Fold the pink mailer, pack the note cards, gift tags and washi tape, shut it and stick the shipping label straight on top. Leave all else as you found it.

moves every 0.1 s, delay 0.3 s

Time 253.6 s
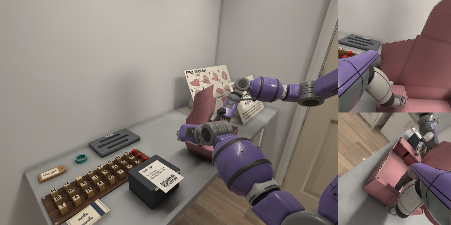C523 R566600440487598512438502422014t515525624i515566625m506543569r490541563e654555435 L522588403529567568592502460045t515484625i521425625m504423625r488429622e559574292

L486483476501505507500t500508500i500490500m500491500r500486499e484481471
L491488476502510514500t500506500i500494500m500495500r500493499e486478465
L497492480503512516500r500494500e489478467
Rm500501502 L502494486503513517500e491479473
L505496491502513517500
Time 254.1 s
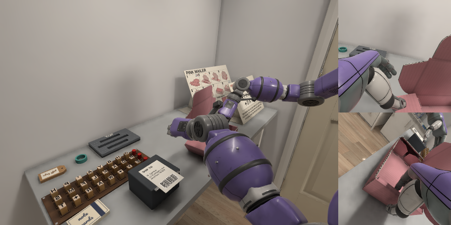C523 R566600440487598513438502422014t515525624i516566625m506543569r490541563e654555435 L515579391525570567586515452066t515494624i521412625m504412625r488412621e550565279

Rm501501502 L507497492502513517500
L507497492503512516500
L508497493503513516500
L509497495502513517500
L508497497502513517500
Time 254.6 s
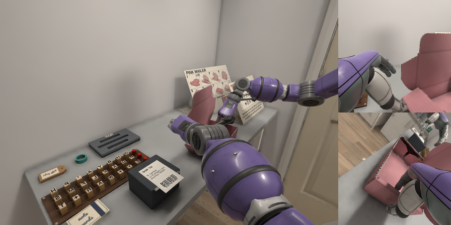C523 R566600440487598513438502422015t515525624i515567625m507543569r490541563e654555435 L517576386519573566566541437070t515496625i521410625m504411625r488410622e545553267

L509498499503513516500
Rm499500502 L508498500503513517500
L508498502502512516500
L508498502502512516500
L509498501502513517500
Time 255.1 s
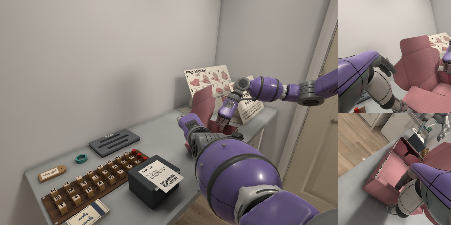C523 R566600440487598513438502422015t515525624i515567625m506543569r490541563e654555435 L522575384510574567528562427070t515496625i521410625m504411625r488410622e534537264

L509498501502512516500
L506500501501507509500
hold
L500500500
hold
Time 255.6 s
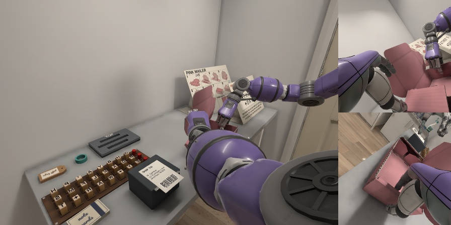C523 R566600440487598513438502422015t515525624i515567625m506543569r490541563e654555435 L525574385504573569499569427070t515496625i521410625m504411625r488410622e528528267

hold
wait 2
L501501501
Rm500500502
hold
hold
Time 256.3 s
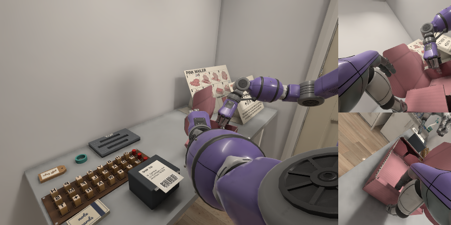C523 R566600440487598513438502422015t515525624i515567625m506543569r490541563e654555435 L526574385504573569499569427070t515496625i521410625m504411625r488410622e528528267

Lm500501500
Lt500504500i499495500m500511498r500507499
Lt500510500i497489500m500534482r500528490
Lt500514499i495487499m501541463r502547467
Lt501512498i496489498m502532458r502540452
Lt500507498m502513470r502519458
Lt500503499r501504476
Lm500501494
